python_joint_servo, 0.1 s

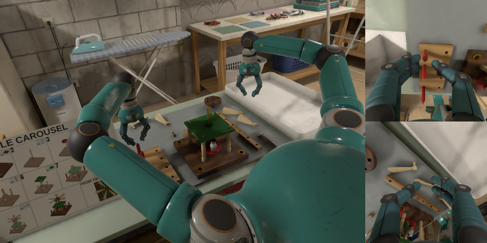R joints 128 85 -88 81 -74 99 -12, 551 -394 143, -6 -3 -100, -81 -58 6, 21, tips 0 -19 145, 12 18 147, -12 19 146. L joints 130 54 -88 72 -73 90 -55, 617 151 118, 0 0 -100, -18 -98 0, 21, tips 0 20 146, 12 -19 146, -12 -18 147. Torso joints 346. Base. Camera -108 403 671, 70 -45 -55, -58 -81 -8
right.servo_j([2.230, 1.485, -1.532, 1.411, -1.296, 1.727, -0.204])
right.gripper.move(0.021)
right.move_thumb(0.000, -0.019, 0.145)
right.move_index(0.012, 0.018, 0.147)
right.move_middle(-0.012, 0.019, 0.146)
left.servo_j([2.277, 0.947, -1.540, 1.255, -1.274, 1.578, -0.960])
left.gripper.move(0.021)
left.move_thumb(0.000, 0.020, 0.146)
left.move_index(0.012, -0.019, 0.146)
left.move_middle(-0.012, -0.018, 0.147)
torso.move(0.346)
base.move(0.000, 0.000, 0.000)

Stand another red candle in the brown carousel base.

left.servo_j([2.265, 0.947, -1.542, 1.263, -1.280, 1.565, -0.956])
left.move_thumb(0.000, 0.019, 0.146)
left.move_index(0.012, -0.018, 0.147)
left.move_middle(-0.012, -0.019, 0.147)
